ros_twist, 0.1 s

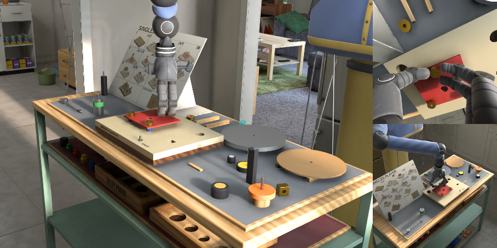R 739 -247 73, 0 -1 -100, 49 87 -1, 19, tips 0 -22 158, 15 20 160, -15 20 160. Base. Camera 1512 808 500, -60 -73 -33, -78 62 3

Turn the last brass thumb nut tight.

twist: {linear: {x: 0.005, y: 0.000, z: -0.004}, angular: {x: 0.00, y: 0.00, z: 1.79}}
gripper: {position: 0.019}
thumb: {thumb_x: 0.000, thumb_y: 0.000, thumb_z: 0.000}
index: {index_x: 0.000, index_y: 0.000, index_z: 0.000}
middle: {middle_x: 0.000, middle_y: 0.000, middle_z: 0.000}
cmd_vel: {linear: {x: 0.000, y: 0.000}, angular: {z: 0.00}}
